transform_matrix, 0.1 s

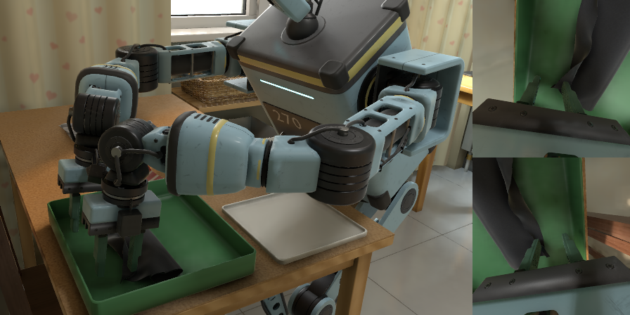R 647 -19 32, 14 0 -99, 98 -12 14, 43. L 662 127 31, 15 -1 -99, -98 12 -15, 43. Base. Camera 919 730 506, -58 -71 -40, -78 62 5
right matrix: 0.119 0.983 0.141 0.647 0.993 -0.120 -0.002 -0.019 0.015 0.140 -0.990 0.032; gripper: 0.043
left matrix: -0.124 -0.981 0.147 0.662 -0.992 0.124 -0.008 0.127 -0.011 -0.147 -0.989 0.031; gripper: 0.043
base: 0.000 0.000 0.000

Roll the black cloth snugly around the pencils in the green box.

right matrix: 0.120 0.982 0.148 0.654 0.993 -0.121 -0.003 -0.019 0.015 0.147 -0.989 0.028; gripper: 0.038
left matrix: -0.124 -0.981 0.151 0.668 -0.992 0.123 -0.012 0.126 -0.007 -0.151 -0.988 0.027; gripper: 0.038
